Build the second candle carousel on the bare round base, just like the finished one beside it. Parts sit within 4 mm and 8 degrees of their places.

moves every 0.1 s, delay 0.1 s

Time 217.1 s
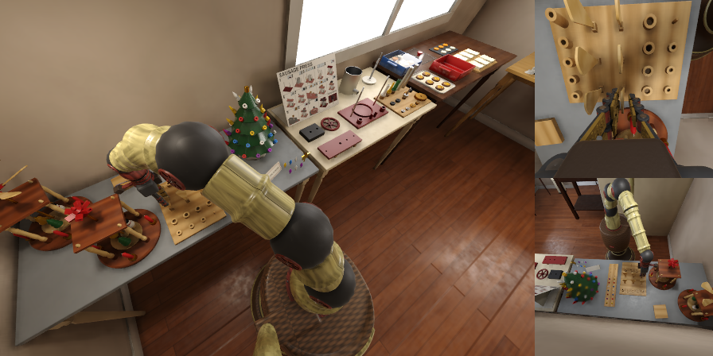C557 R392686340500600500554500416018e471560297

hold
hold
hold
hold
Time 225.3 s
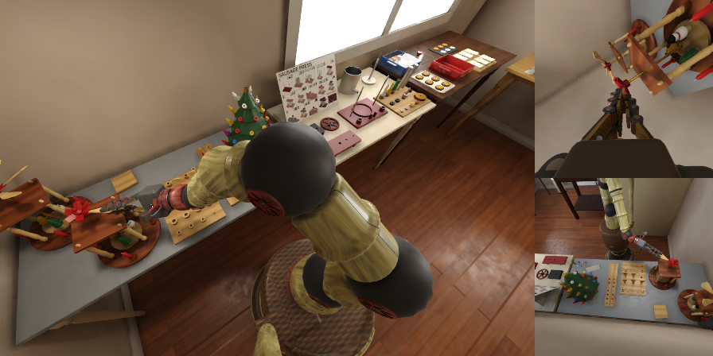C557 R380639310402518494518585451003e506546280

hold
hold
hold
hold
hold
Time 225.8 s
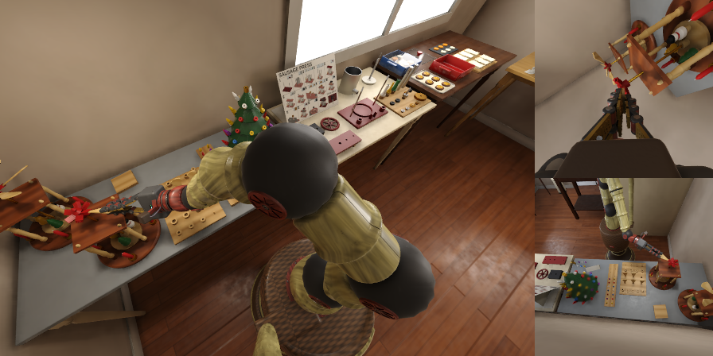C557 R380639310402518494518585451003e506546280

R501498499500500500528
hold
hold
hold
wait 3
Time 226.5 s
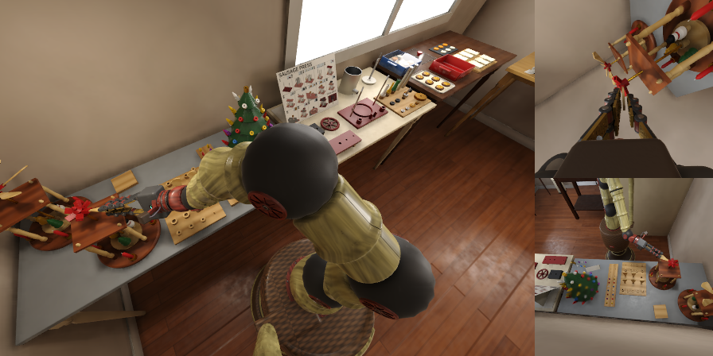C557 R380639310402518494518585451012e506546280

hold
hold
hold
hold
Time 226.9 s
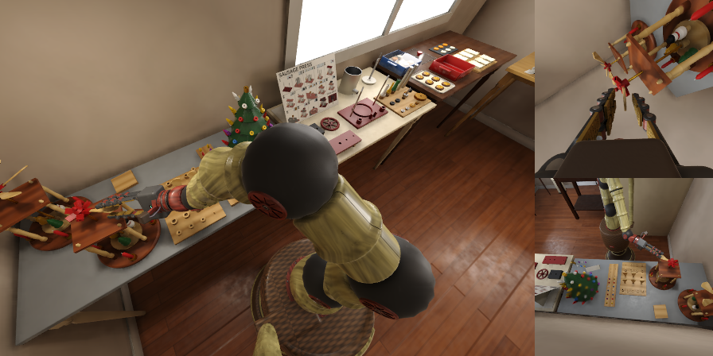C557 R380639310402518494519585451034e506546280

hold
R505497500
R510497500
R519495501
R527494501500500500486
R535491503499500499500
